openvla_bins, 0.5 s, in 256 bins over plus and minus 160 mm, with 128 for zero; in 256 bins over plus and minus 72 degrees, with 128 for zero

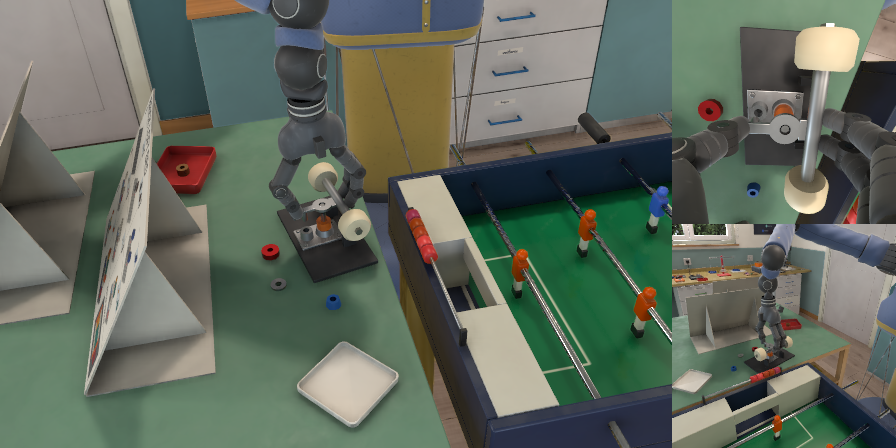R -26 -40 1199, 10 76 64, 93 -30 21, 70, tips 0 -46 176, 15 47 178, -15 47 178. Base. Camera 1576, -6 -77 -64

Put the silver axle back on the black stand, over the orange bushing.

129 136 135 128 128 128 93 128 128 128 128 128 128 128 128 128 128 128 128
